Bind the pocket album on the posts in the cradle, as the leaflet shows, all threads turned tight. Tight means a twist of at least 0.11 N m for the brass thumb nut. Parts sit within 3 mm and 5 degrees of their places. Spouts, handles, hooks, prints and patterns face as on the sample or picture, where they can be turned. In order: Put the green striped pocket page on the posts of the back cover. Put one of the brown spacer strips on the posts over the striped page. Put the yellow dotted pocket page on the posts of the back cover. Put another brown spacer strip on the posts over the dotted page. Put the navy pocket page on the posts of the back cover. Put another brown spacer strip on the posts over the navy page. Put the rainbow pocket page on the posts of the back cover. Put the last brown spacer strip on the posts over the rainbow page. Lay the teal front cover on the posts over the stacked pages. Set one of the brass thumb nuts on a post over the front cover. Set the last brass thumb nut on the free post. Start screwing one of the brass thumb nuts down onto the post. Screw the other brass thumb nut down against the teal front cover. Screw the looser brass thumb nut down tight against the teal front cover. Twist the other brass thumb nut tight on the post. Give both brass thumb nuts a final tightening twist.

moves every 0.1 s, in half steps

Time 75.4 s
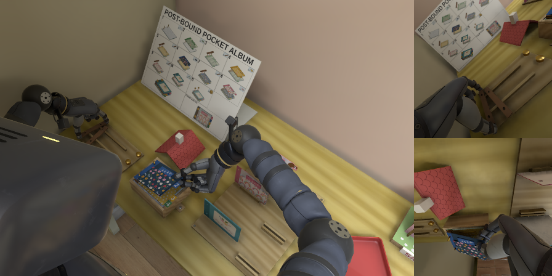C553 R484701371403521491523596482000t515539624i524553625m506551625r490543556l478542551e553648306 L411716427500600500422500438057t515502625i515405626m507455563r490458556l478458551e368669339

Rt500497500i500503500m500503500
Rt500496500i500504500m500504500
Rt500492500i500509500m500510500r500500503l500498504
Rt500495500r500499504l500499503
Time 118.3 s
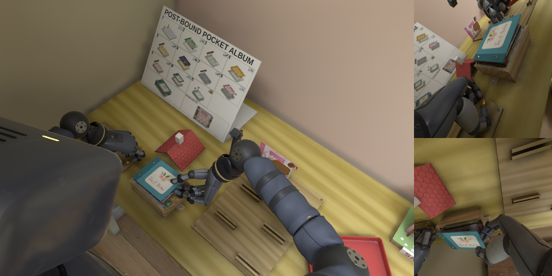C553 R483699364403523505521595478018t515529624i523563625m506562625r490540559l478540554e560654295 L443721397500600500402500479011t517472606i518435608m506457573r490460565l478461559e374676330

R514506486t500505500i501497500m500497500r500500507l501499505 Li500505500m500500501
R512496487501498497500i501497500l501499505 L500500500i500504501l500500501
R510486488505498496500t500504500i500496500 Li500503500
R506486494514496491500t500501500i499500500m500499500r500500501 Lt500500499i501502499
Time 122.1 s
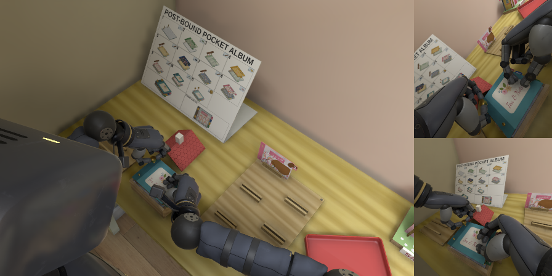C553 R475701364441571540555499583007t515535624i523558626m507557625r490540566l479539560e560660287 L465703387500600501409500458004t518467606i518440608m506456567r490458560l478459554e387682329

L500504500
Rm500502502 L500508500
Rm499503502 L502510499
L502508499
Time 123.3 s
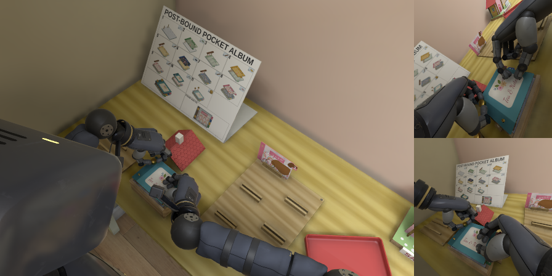C553 R475701364441571540555499583008t515535624i523558626m506558625r490540566l479539560e560660287 L465705387500600500403500476004t517468607i519440608m506456567r490458560l478459554e385680332

Rm500504502 L501500502500530500500t500499499i500504498
Rm500504502 L500500500500526500500i500503499
L500500500500516500500t500499500i501501500
Lt500501500i501499500
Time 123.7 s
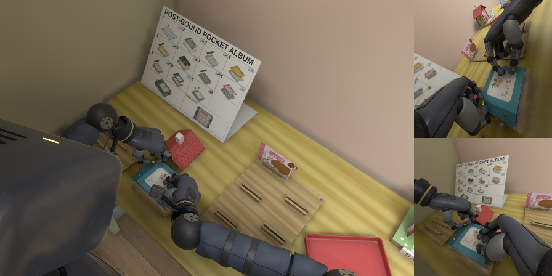C553 R475701364441571540555499583008t515535624i523558626m506558625r490540566l479539560e560660287 L465705387500600501400500491005t518468607i518440608m506456567r490458560l478459554e384678337

Rm500505502 Lt499503500i500498499
Lt500504501i500496499
Lt499505501i499495500
Lt500505500i499493500m500500503r500500502l500500502
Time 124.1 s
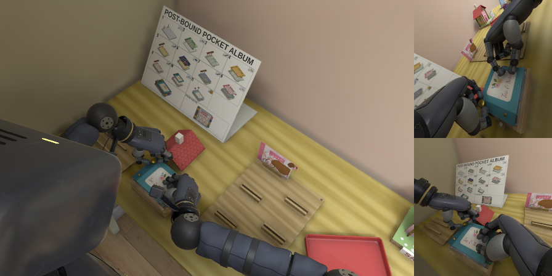C553 R475701364441571539555499583008t515535624i523558626m506558625r490540566l479539560e560660287 L465705387500600501400500491012t517473608i518436608m506456568r490458560l478459554e384678337

Rm500504503 Lm500501505r500501504
Lm500501505r500501505
Lm500500504r500501503l500500502
Lr500500502
Lr500500502
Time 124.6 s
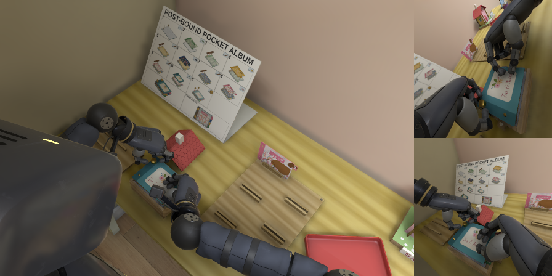C553 R475700364441571540555499583008t515535624i523558626m506558625r490540566l479539560e560660287 L465705387500600501400500491016t517475607i518431607m506456574r490460565l478460558e384678337

Ll501500501
Rm500505502 L501494502
L499488503e504500501
L496482506500494500500l500501501
L491482512500486500500
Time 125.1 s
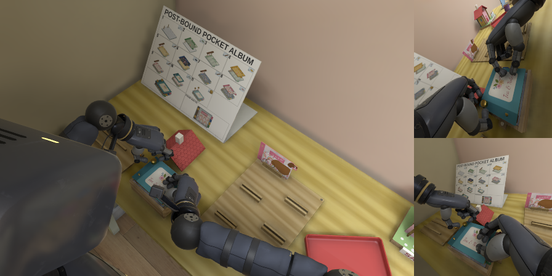C553 R475701364441571539555499583008t515535624i523558626m506558625r490540566l479539560e560659287 L465703387500600501401500489016t517475607i518431607m506456574r490460566l478460558e385678337

L477494525500478500500
L464510541500474500500
L459524547500474500500l501500501
L459532547500476500500
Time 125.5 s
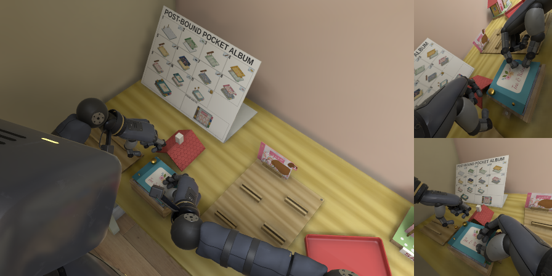C553 R475701364441571539555499583008t515535624i523558626m506558625r490540566l479539560e560660287 L458704394500600500404500472016t517475607i518431607m506456574r490460566l478461559e382678335

Rm500505503 L462540543500478500500
L465546538500480500500
L474542528500482500500
L485534518500486500500
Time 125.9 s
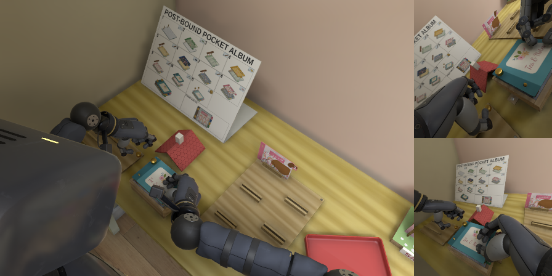C553 R475701364441571539555499583008t515535624i523558626m506558625r490540566l479539560e560659287 L451712402500600500409500459016t517475607i518431607m506456574r490460567l479461560e381678333

L493520509
hold
hold
hold
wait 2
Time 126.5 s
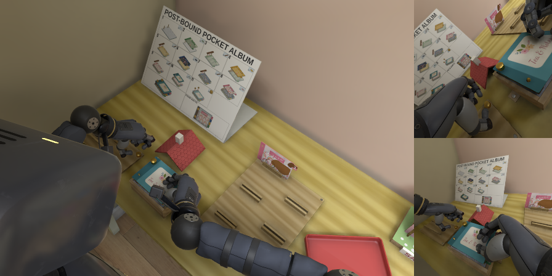C553 R475700364441571540555499583008t515535624i523558626m506558625r490540566l479539560e560659287 L450715403500600500411500455016t517475607i518431607m506456574r490460567l479461560e381679332

L501502504
hold
Rm499505502
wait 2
L500504500t500498499i500501500r500500499
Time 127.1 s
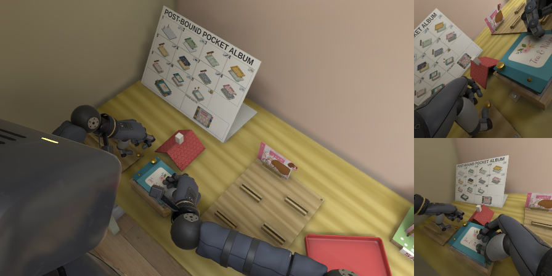C553 R475700364441571540555499583008t515535624i523558626m506559625r490540566l479539560e560660287 L450716404500600500411500455016t517475607i518431607m506456574r490460567l479461560e381679332

L500510500t500495498i500504499m500500498r500500497l500500498
Rm500505503 L500518500t500498499i500501500m500501500r500500499l500501500
L501522502t500497499i500503499m500500498r500500498l500500498e509506490
L501520502t500502501i500500501m500500501r500500501l500500501
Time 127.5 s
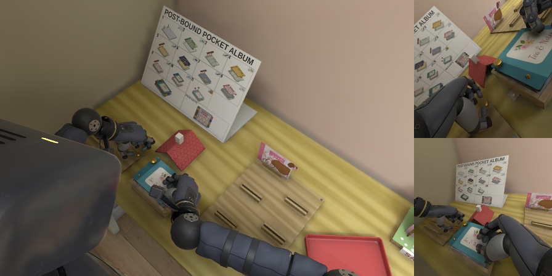C553 R475700364441571540555499583008t515535624i523558626m506559625r490540566l479539560e560659287 L450719404500600500411500455012t517472605i518433607m506457573r490460565l478461559e382679331

L501516502t500499500i500502500m500499500r501500500l501500500
L500512500t500501501i500500501m500500502r500500501
Rm501505502 L500508500t500497499i500503499m500500499r500500499
L501504502t500500501i500499500m500500501r500500501l500500501
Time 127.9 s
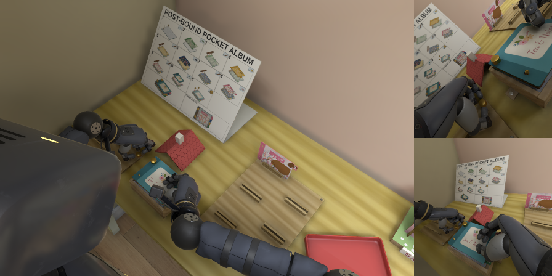C553 R475700364441571540555499583008t515535624i523558626m506558625r490540566l479539560e560659287 L450721404500600500411500455011t517472606i518434607m506456574r490460565l479461559e383680330

Lr500500501
Lt500501501i500499501
Lt500496500i500504501
Lt500495500
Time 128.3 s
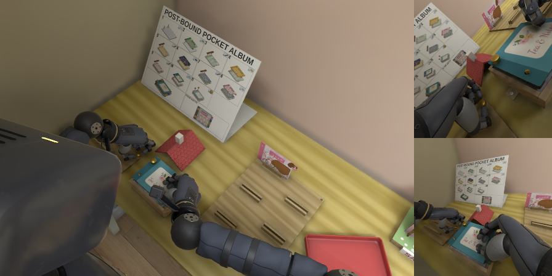C553 R475701364441571539555499583008t515535624i523558626m507559625r490540566l479539560e560659287 L450722404500600500411500455011t517472607i518434608m506456574r490460566l479461560e383680330

Rm499504503 Li500505500
Li501506500
Lt500502499i500501499
Lt500501498i500502498m500500499r500500499l500500499
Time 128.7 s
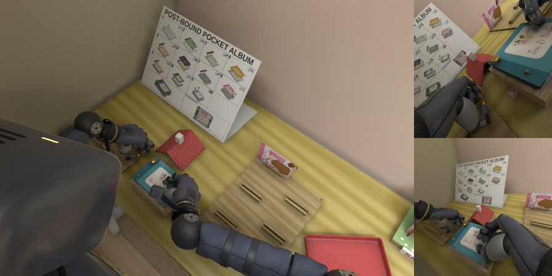C553 R475700364441571540555499583008t515535624i523558626m506558626r490540566l479539560e560659287 L450721404500600500411500455005t517468607i518439609m506456574r490460566l479461560e383680330

Lt501497497i501504497m500500497r500500497l500500497
Rm500505502 Ll501500497
Lt501495499i501504499m500500497r500500497
Li500505499m500500497r500500497l501499497
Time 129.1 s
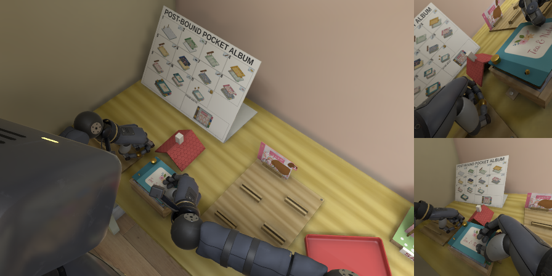C553 R475700364441571540555499583008t515535624i523558626m506558625r490540566l479539560e560659287 L450721404500600500411500455004t518467605i519440607m506456571r490460563l479461557e383680330

Lt500496499m500500497
Lt500495498i501506498m500500497r500500497
Lm500500497r500500497l500500498
hold
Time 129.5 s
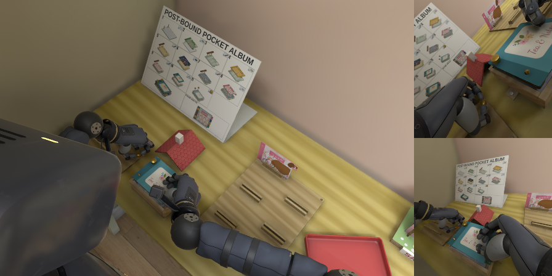C553 R475700364441571540555499583008t515535624i523558626m506558625r490540566l479539560e560659287 L450721404500600500411500455004t518467606i518440608m507456567r490460560l479460554e383680330

Lm500500497r500499497l500500498
L500496500
L500490500
L501482497m500499498r499499499l500499499
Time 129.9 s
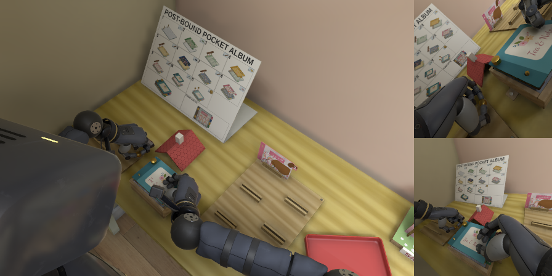C553 R475700364441571540555499583008t515535624i523558626m506558625r490540566l479539560e560659287 L450721404500600500411500455003t518467606i518440608m507456565r490459557l479460552e383680331

L501476491
L505472473
L508468459500502500500r500499499l500499499
L510466452
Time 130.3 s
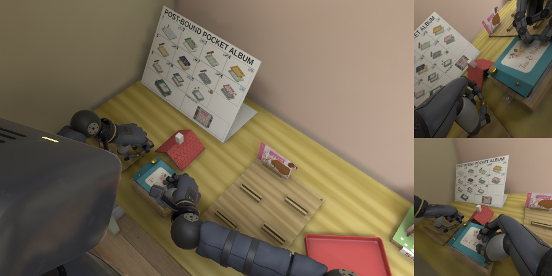C553 R475701364441571539555499583008t515535624i523558626m506558625r490540566l479539560e560659287 L451715399500600500411500455004t518467606i518440608m507455563r490458557l478459552e381680328

L510466452
L510466452500502500500
L510466450
L510470450498502501500
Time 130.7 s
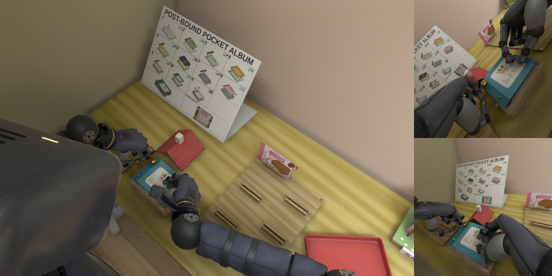C553 R475701364441571539555499583008t515535624i523558626m506558625r490540566l479539560e560659287 L453706387500600501410501456004t518467606i518440608m507455563r490458556l478458551e378680323

L511474449498502501500
L510484456
L507494466500502500500
L504500482
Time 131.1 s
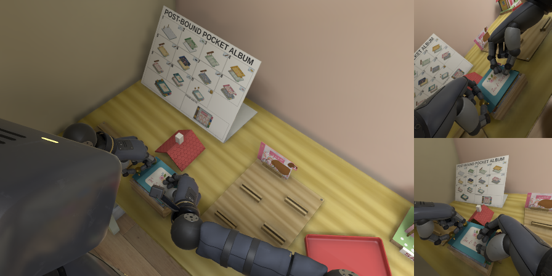C553 R475700364441571540555499583008t515535624i523558626m506559625r490540566l479539560e560659287 L455703378500600501410500457004t518467606i518440608m507455563r490458556l478458551e377681319

Le504504494
L501500502
hold
L501500502
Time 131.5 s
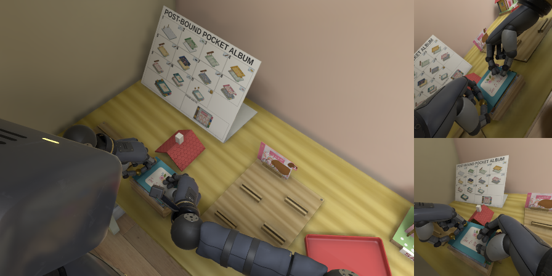C553 R475700364441571539555499583008t515535624i523558626m506559625r490540566l479539560e560660287 L455703377500600501409501458004t518467606i518440608m507455563r490458556l478458551e377681318

L501506502
L501510504
L501510504
L501508502
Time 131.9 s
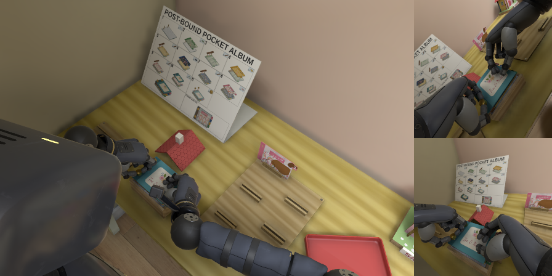C553 R475700364441571540555499583008t515535624i523558626m506559625r490540566l479539560e560660287 L455704377500600501409501458004t518467606i518440608m507455563r490458556l478458551e377681318

hold
L498504501
L498504501500504500500
L500504500500508500500
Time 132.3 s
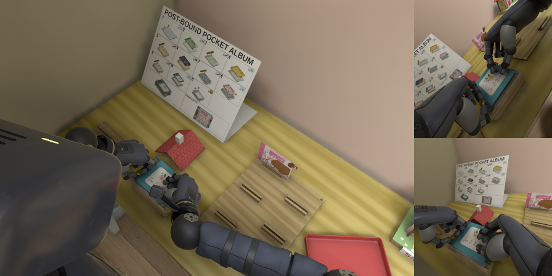C553 R475700364441571540555499583008t515535624i523558626m506559625r490540566l479539560e560660287 L455705377500600501409501458004t518467606i518440608m507455563r490458556l478458551e377681318

L503502501500516500500
L503502501500522500500
L503502503500526500500
Rm500504503 L503502501498530501500
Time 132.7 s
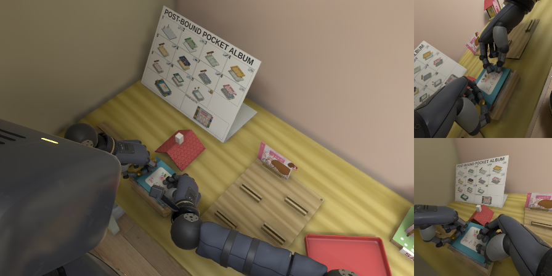C553 R475700364441571540555499583008t515535624i523558626m506559625r490540566l479539560e560660287 L456705377500600501404501473004t518467606i518440608m507455563r490458556l478458551e375679322

L501502502498530501500
L501502502500526500500t501497499i501505498r500499500
Rm500504502 L501502502500516500500t500499499i500502499r500499500
Lt500501500i500499500r500501500
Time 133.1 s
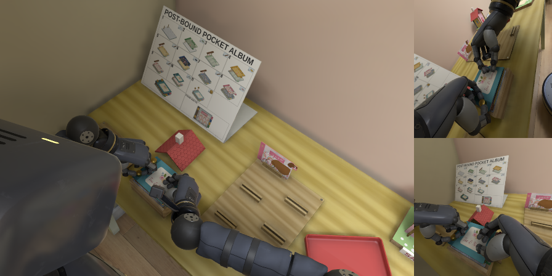C553 R475700364441571540555499583008t515535624i523558626m506558626r490540566l479539560e560659287 L456705377500600501400500490004t518467606i519440608m507455563r490457556l478458551e373677328

Lt500502500i500498500r500501500
Lt500504500i500496500
Lt499505500i499496500
Lt499506501i499494500m500501505r500500503l500502504
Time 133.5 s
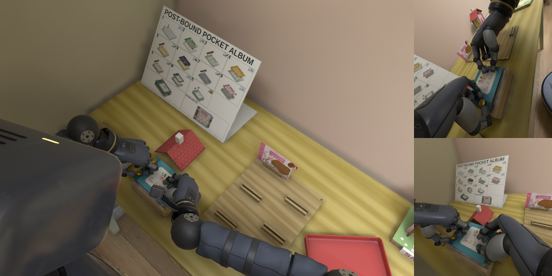C553 R475700364441571540555499583008t515535624i523558626m506558625r490540566l479539560e560660287 L456705377500600500400500491010t518471606i518437608m507455563r490458556l478458551e374677328

L500500500t499503500m500502507r500501503l500501503
Lm500502508r500501507l501502506
Lm500500506
Lt500499500m500499504l500500503
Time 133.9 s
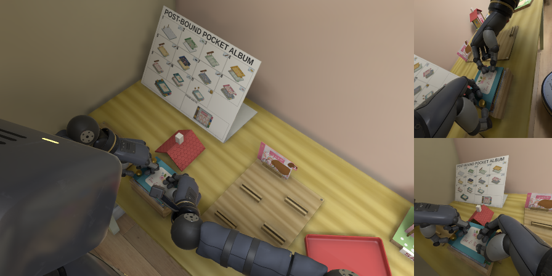C553 R475700364441571540555499583008t515535624i523558626m506558625r490540566l479539560e560660287 L456705377500600500400500491014t517474606i517432608m507457572r490459563l479461557e373677328

Li500500499r500500502l500500502
Lt499504500i499496499r500500502l500500502
L501496502t498511502i498488502m500500501r500500502
L501492502t497516510i498480514
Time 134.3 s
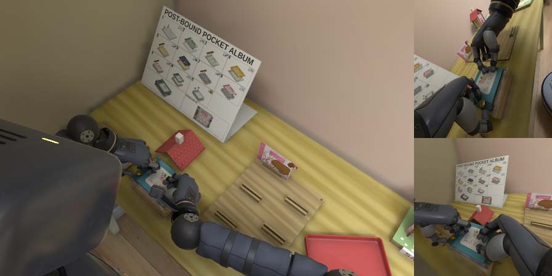C553 R475700364441571540555499583008t515535624i523558626m506558625r490540566l479539560e560660287 L456705377500600500400500491025t516480608i516425609m507456574r490459565l478461559e374677328

L501486502t499518516i499483517
L498482501t501513515
L497490499t503507508i500492506e504502499
Rm500503501 L497492499498496501500t501503503i500493502r500501501
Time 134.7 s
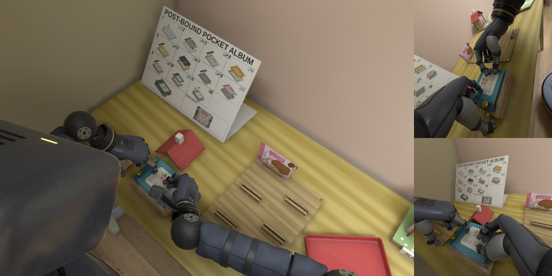C553 R475700364441571540555499583008t515535624i523558626m506558625r490540566l479539560e560659287 L455701377500600500400501491048t517496624i515410625m507456574r490459565l478461559e374677329

L496490499499494498500t500502501i500497501
L490492497501492497500t498501500i500499500
L488494496501490497500
L488496496499488498500
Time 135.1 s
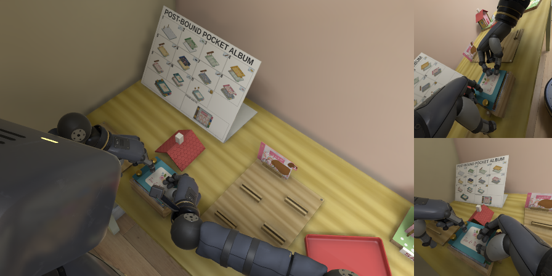C553 R475701364441571540555499583008t515535624i523558626m507559625r490540566l479539560e560659287 L453699376502600501401502484049t515497624i515408626m507456574r490460566l478461559e372677326

L488498496499488498500
Rm499503502 L488498496499488496500
L489498498501490496500
L491500499499492498500
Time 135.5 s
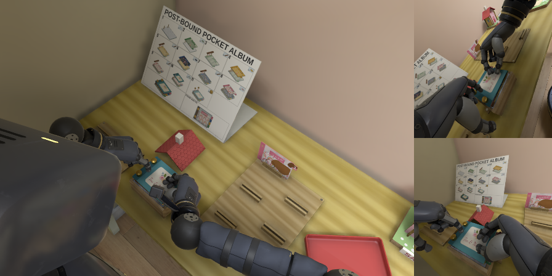C553 R475701364441571540555499583008t515535624i523558626m506559625r490540566l479539560e560659287 L451699375505600501403505476050t515497624i515408626m507456574r490460566l478461559e370677321

L496500499500496500500
hold
Rm500503503
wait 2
L500504500
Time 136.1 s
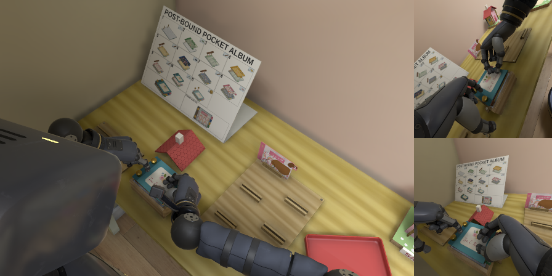C553 R475700364441571540555499583008t515535624i523558626m506558626r490540566l479539560e560659287 L451699375505600501403505475050t515497624i515408626m507456574r490460566l478461559e369677320

L498506501
Rm500504502 L496510499
L494510500500498500500
L494510502
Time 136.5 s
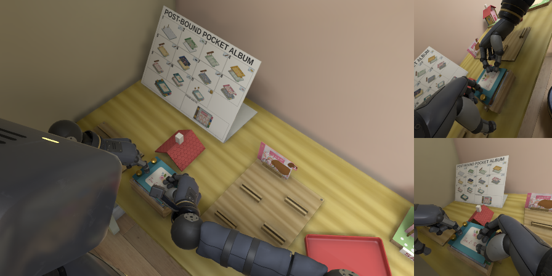C553 R475700364441571540555499583008t515535624i523558626m506558626r490540566l479539560e560659287 L450701375505600501403505474050t515497624i515408626m507456574r490460566l478461559e369677319

L496508499
Rm500504501 L491506499
L486502497
L488500491
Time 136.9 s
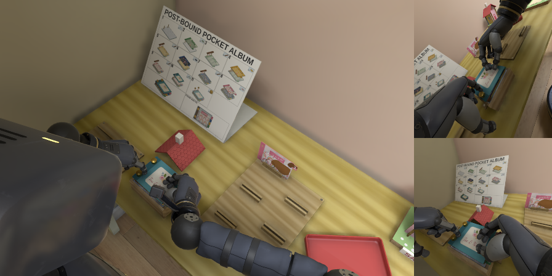C553 R475701364441571540555499583008t515535624i523558626m506558625r490540566l479539560e560659287 L448702374505600501404505474050t515497624i515408626m507456574r490460566l478461559e367676317

L493502488
L491502488i500503500
L488500490i500505500
L483500495
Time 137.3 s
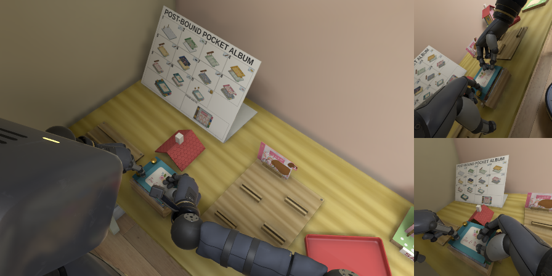C553 R475701364441571539555499583008t515535624i523558626m506559625r490540566l479539560e560660287 L446702371505600501404505474051t515497624i516405625m507456574r490460566l478461559e365675315

L482500502i499506501
Rm500503502 L484500510i498507501
L487500517
L492500524i497505500
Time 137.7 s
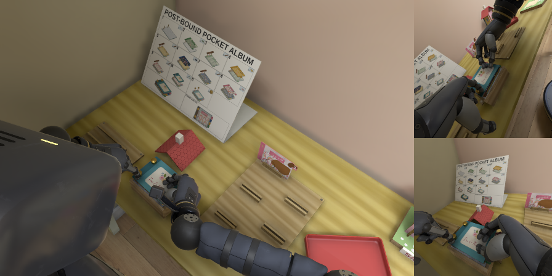C553 R475701364441571540555499583008t515535624i523558626m507559625r490540566l479539560e560660287 L444702371505600501403505475049t515497624i518409626m507456574r490460566l478461559e363674314

L497500527
L502500529i494503499
Rm499501502 L506502528i492502499
Rm499500501 L510504526i491500499
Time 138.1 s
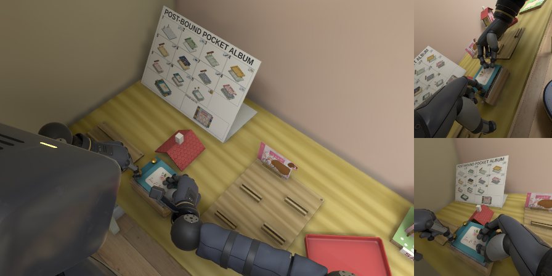C553 R475700363441570540555499583009t515535624i523558626m507560626r490540566l479539560e560660287 L445701373505600500403505477046t515497624i521415626m507456574r490460566l478461559e364674317

L512504521i490496499
L511504517i489493499
Rm500499500 L509504514i489489498
L505504509i489486498
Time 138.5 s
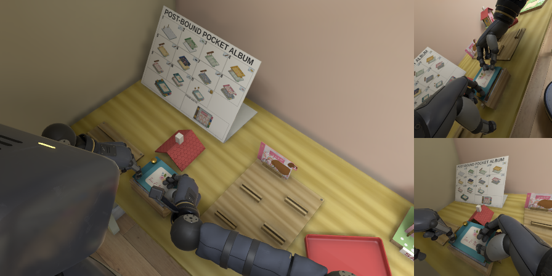C553 R475700363441571540555499583009t515535624i523558626m506560626r490540566l479539560e560659287 L447701372505600500403505477043t515497624i517420626m507456574r490460566l478461559e365675317

Rm500499500 L499504504i490483497
Rm499499500 L495504504i491482497e501504485
L491502503i492484497e499502485
Rm499500500 L485500505e494498489
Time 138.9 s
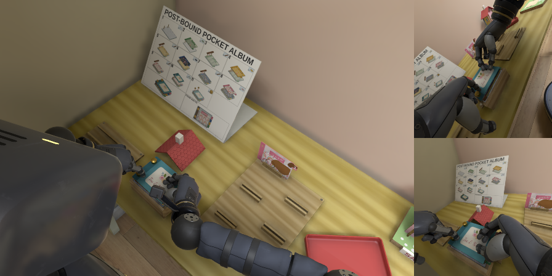C553 R475700364441570540555499583008t515535624i523558626m506558625r490540566l479539560e560660287 L446702371505600501403505475053t515497624i511401624m507456574r490460566l478461559e365675315

L483500506i497499499
L484500510i498505500
L486498516i499510502
Rm500501501 L490498519i500515503
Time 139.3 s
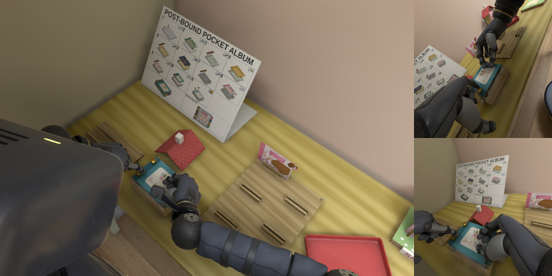C553 R475701364441570540555499583007t515535624i523558626m506557625r490540566l479539560e560660287 L444702373505600501403505475057t515497624i510393621m507456574r490460566l478461559e363674315

Rm500502501 L495502517i501518504
L502502512i502519503
Rm500503502 L511502507i503516502
Rm500504502 L515502501
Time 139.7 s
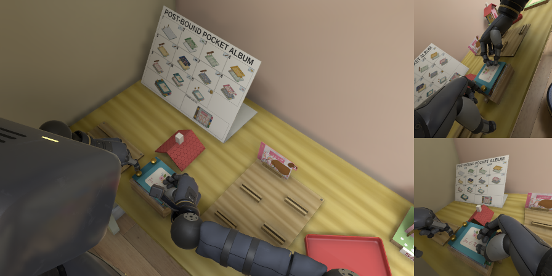C553 R475701364441571539555499583008t515535624i523558626m506557624r490540566l479539560e560660287 L444702376505600501404505474048t515497624i512412625m507456574r490460566l478461559e365675317

L516504498
L516504492i503501501
L514502484i503499501
Rm500504503 L509502478i504497501
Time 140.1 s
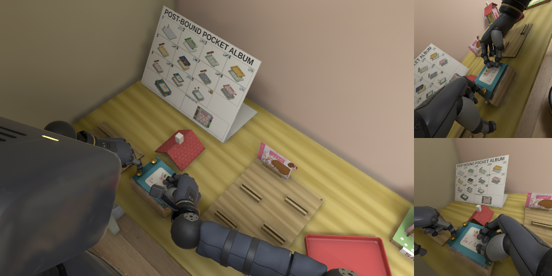C553 R475701364441571539555499583007t515535624i523558626m506557624r490540566l479539560e560659287 L446702376505600502404505473047t515497624i512415625m507456574r490460566l478461559e366676318

Rm500505503 L503502473i505498501
L496502476
Rm500506503 L488502485i503506501
L483502495
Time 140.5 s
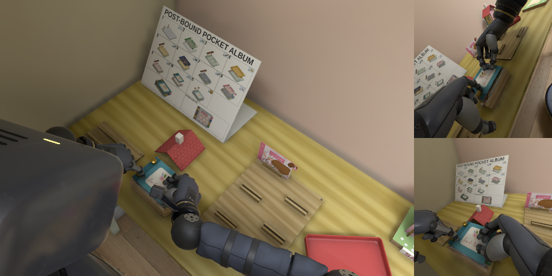C553 R475701364441571540555499583008t515535624i523558626m506558625r490540566l479539560e560660287 L446702371505600501404505474050t515497624i518407626m507456574r490460566l478461559e365675315

Rm500505503 L482500504i500505500
L484500510
L488500515
L494500519
